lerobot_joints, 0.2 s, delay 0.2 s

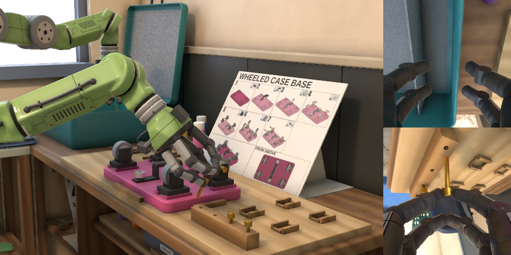R joints 21 -26 22 116 137 85 107, 432 -411 125, 48 -50 -72, 84 51 20, 8, tips 18 -10 146, 18 13 146, -18 4 143, -18 -6 143. L joints 23 35 35 32 135 127 -159, 607 425 156, 0 0 -100, -1 -100 0, 43, tips 18 30 146, 18 -29 146, -18 -29 146, -18 29 146. Torso joints 758. Base. Camera -134 -1233 404, 53 83 -19, 84 -54 0
{"right_j1.pos": 20.9, "right_j2.pos": -26.2, "right_j3.pos": 22.1, "right_j4.pos": 116.5, "right_j5.pos": 137.0, "right_j6.pos": 85.5, "right_j7.pos": 106.8, "right_grip.pos": 6, "right_thumb_x.pos": 18.4, "right_thumb_y.pos": -10.5, "right_thumb_z.pos": 145.9, "right_index_x.pos": 18.4, "right_index_y.pos": 13.1, "right_index_z.pos": 145.9, "right_middle_x.pos": -18.4, "right_middle_y.pos": 4.3, "right_middle_z.pos": 143.0, "right_ring_x.pos": -18.4, "right_ring_y.pos": -6.3, "right_ring_z.pos": 143.3, "left_j1.pos": 23.3, "left_j2.pos": 34.6, "left_j3.pos": 35.5, "left_j4.pos": 31.6, "left_j5.pos": 134.9, "left_j6.pos": 127.0, "left_j7.pos": -159.0, "left_grip.pos": 34, "left_thumb_x.pos": 18.2, "left_thumb_y.pos": 29.5, "left_thumb_z.pos": 146.4, "left_index_x.pos": 18.4, "left_index_y.pos": -29.3, "left_index_z.pos": 146.4, "left_middle_x.pos": -18.4, "left_middle_y.pos": -28.8, "left_middle_z.pos": 146.1, "left_ring_x.pos": -18.4, "left_ring_y.pos": 28.6, "left_ring_z.pos": 146.3, "t1.pos": 757.6, "forward.pos": 0.0, "left.pos": 0.0, "turn_left.pos": 0.0}

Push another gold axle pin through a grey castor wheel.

{"right_j1.pos": 29.6, "right_j2.pos": -15.5, "right_j3.pos": 32.7, "right_j4.pos": 102.0, "right_j5.pos": 136.9, "right_j6.pos": 126.8, "right_j7.pos": 92.6, "right_grip.pos": 0, "right_thumb_x.pos": 18.4, "right_thumb_y.pos": 5.6, "right_thumb_z.pos": 137.9, "right_index_x.pos": 18.4, "right_index_y.pos": -10.9, "right_index_z.pos": 133.9, "right_middle_x.pos": -18.4, "right_middle_y.pos": -10.7, "right_middle_z.pos": 135.0, "right_ring_x.pos": -18.4, "right_ring_y.pos": 9.8, "right_ring_z.pos": 135.2, "left_j1.pos": 23.3, "left_j2.pos": 34.5, "left_j3.pos": 35.6, "left_j4.pos": 31.6, "left_j5.pos": 134.8, "left_j6.pos": 127.1, "left_j7.pos": -159.0, "left_grip.pos": 34, "left_thumb_x.pos": 18.1, "left_thumb_y.pos": 29.5, "left_thumb_z.pos": 146.3, "left_index_x.pos": 18.4, "left_index_y.pos": -29.4, "left_index_z.pos": 146.3, "left_middle_x.pos": -18.4, "left_middle_y.pos": -28.4, "left_middle_z.pos": 146.1, "left_ring_x.pos": -18.4, "left_ring_y.pos": 28.7, "left_ring_z.pos": 146.2, "t1.pos": 757.6, "forward.pos": 0.0, "left.pos": 0.0, "turn_left.pos": 0.0}
